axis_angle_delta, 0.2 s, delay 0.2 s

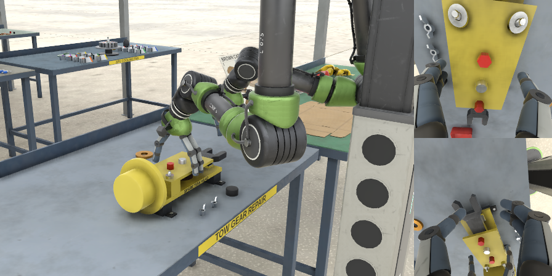R 368 -139 132, -1 0 -100, -97 26 0, 61, tips 0 -40 145, 12 38 146, -12 38 146. L 418 59 91, 0 0 -100, 100 0 0, 126, tips 0 73 145, 12 -72 147, -12 -72 146. Base. Camera -292 1001 565, 52 -79 -32, -84 -55 2

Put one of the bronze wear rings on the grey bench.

right position: 0.0 0.0 0.0; thumb: 0.0 0.0 0.1; index: 0.0 0.0 0.0; middle: 0.0 0.0 0.0
left position: 0.0 0.0 -0.6; rotation: -0.73 -0.67 0.16 0.1; thumb: 0.0 0.0 0.0; index: 0.0 0.1 0.0; middle: 0.0 0.0 0.0
base: 0.0 0.0 0.0
